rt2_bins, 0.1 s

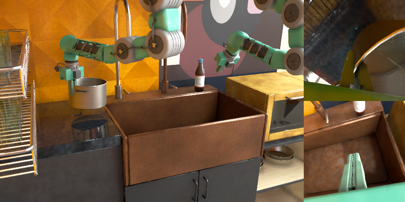R 346 -232 196, 64 1 -77, 1 -100 0, 0. L 446 513 119, 0 3 -100, 58 -81 -3, 6. Base. Camera -983 631 567, 89 -33 -33, -35 -94 0

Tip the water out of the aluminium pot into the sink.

0 128 128 128 128 128 128 255 118 125 129 129 129 114 255 128 128 128
